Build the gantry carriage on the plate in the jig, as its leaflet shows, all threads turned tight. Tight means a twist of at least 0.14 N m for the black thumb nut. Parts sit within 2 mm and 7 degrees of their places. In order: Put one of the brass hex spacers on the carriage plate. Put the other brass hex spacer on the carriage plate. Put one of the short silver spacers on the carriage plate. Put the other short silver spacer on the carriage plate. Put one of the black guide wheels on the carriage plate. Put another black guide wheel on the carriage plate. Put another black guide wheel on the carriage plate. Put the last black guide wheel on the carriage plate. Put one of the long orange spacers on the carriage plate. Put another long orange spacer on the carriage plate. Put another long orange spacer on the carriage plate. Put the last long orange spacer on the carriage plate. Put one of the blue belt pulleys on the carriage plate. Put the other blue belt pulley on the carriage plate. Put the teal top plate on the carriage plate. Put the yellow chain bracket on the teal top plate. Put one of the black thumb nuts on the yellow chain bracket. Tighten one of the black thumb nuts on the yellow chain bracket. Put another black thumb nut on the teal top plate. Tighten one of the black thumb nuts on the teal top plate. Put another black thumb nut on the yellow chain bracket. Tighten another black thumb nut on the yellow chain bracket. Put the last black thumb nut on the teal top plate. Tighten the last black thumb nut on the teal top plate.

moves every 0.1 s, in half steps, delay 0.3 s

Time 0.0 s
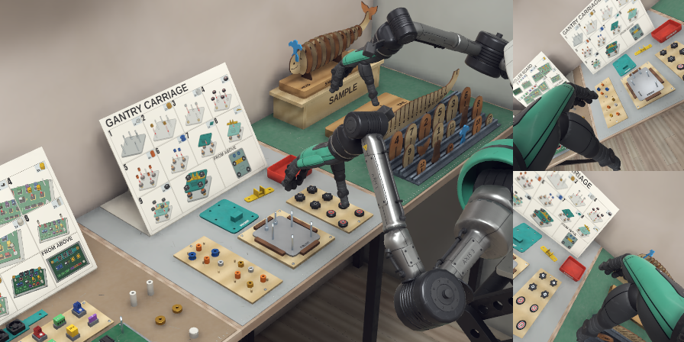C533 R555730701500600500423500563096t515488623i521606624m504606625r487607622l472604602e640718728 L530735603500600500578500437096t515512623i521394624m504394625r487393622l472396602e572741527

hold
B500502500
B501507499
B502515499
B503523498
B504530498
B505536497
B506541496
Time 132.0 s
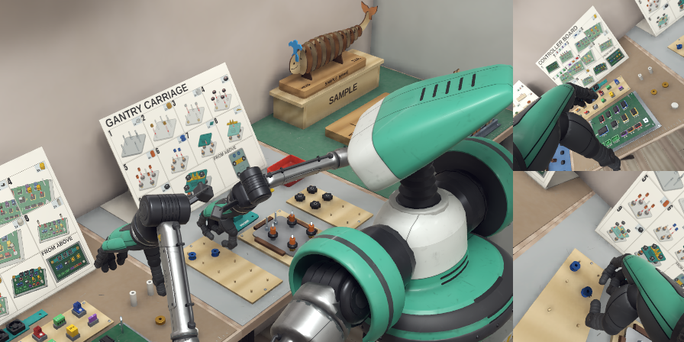C533 R474794639501600500425500566016t517525606i518568608m506544574r490540566l479539559e572742658 L447735538500600500573500432096t515512623i521394624m504394625r487393622l472396602e484741460

hold
R500510500
R500520500
R500528500
R500528500
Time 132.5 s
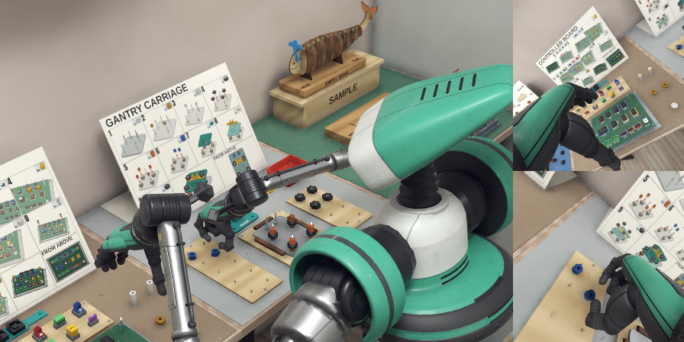C533 R473795639500600500426500567016t517525606i518568608m506544574r490540566l479539559e570743657 L447735539500600500573500432096t515512623i521394624m504394625r487393622l472396602e484741460

R500524500
R500518500
hold
R501504498
Rt500503500i500498501
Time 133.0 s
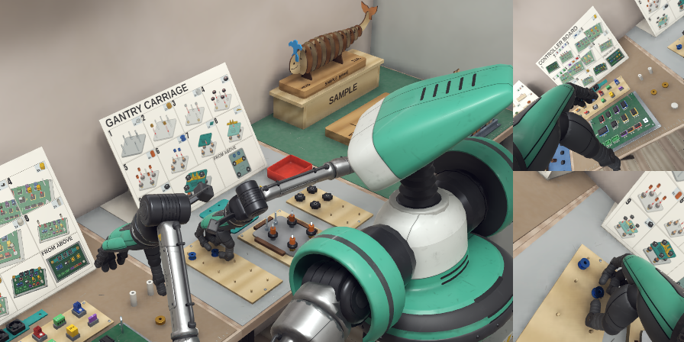C533 R473802639500600500426500567016t517525606i518568608m506544574r490540566l479539559e570746656 L447735539500600500573500432096t515512623i521394624m504394625r487393622l472396602e484741460

Rt500505500i500496501
hold
Rt500503500i500496500
Rt500502500i500495500
Rt500502500
Rt500502500i500496501
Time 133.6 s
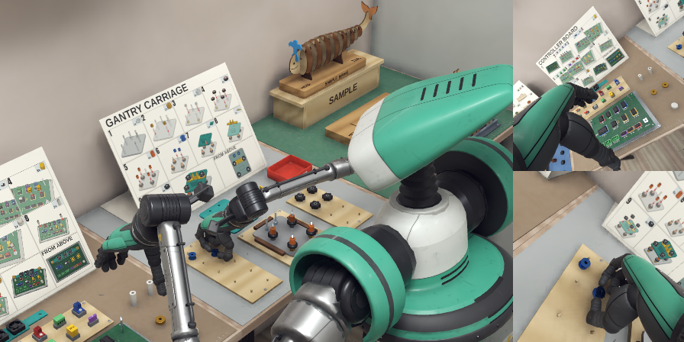C533 R473802639500600501426499567010t517529606i518565607m507544574r490540566l479539559e570746656 L447735538500600500573500432096t515512623i521394624m504394625r487393622l472396602e484741460

Rt500503500i500496501
Rt500503500
Rt500501499i500499499r500500499
Rt501503498i501497498m500500497r500500497l500500498
hold
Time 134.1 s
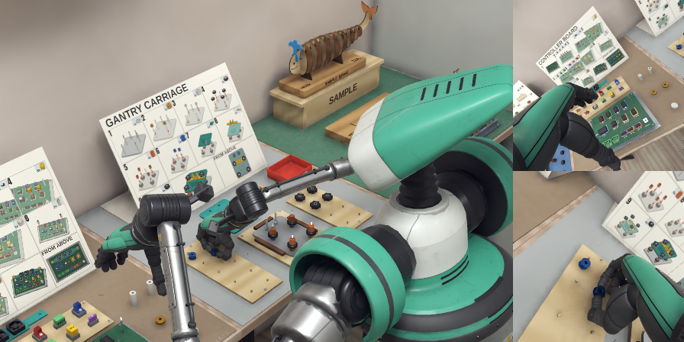C533 R473802639500600501426499567005t517532607i518560608m507544574r490540566l479539559e570746656 L447735538500600500573500432096t515512623i521394624m504394625r487393622l472396602e484741460

Ri501496499m500500497r500500497l501500497
Rm500500497r500500497
Rt499503499m500500497r500500497l501500498
Rm500500497r500500497l500500498
hold
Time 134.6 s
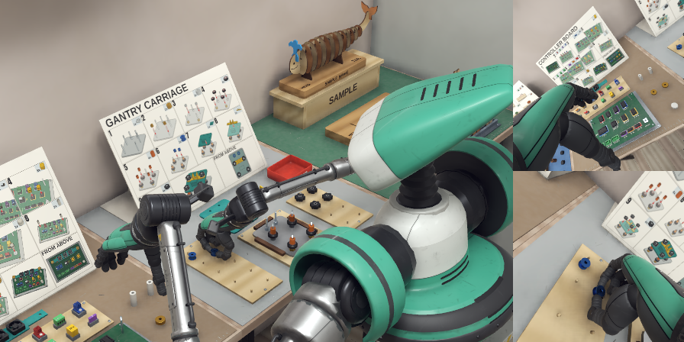C533 R473802639500600501426499567004t518533606i519560607m507544571r490540563l479539557e570746656 L447735539500600500573500432096t515512623i521394624m504394625r487393622l472396602e484741460

R501502498m500500497r500501498l500501498
R501492498
R503476499
R512456508500502500500i500495498m500501499r499501499l500501499e508476513
R524446518500506500500
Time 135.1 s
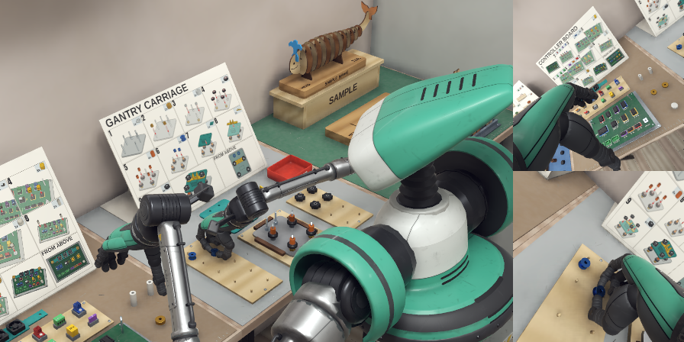C533 R473802639500600501426499567004t517533606i519560608m507544567r490540559l479540554e570746656 L447735539500600500573500432096t515512623i521394624m504394625r487393622l472396602e484741460

R545452534500510500500
R562464548498514499500
R573478557498518499500
R576488559500518500500e571488527
R576494559500518500500e571484523
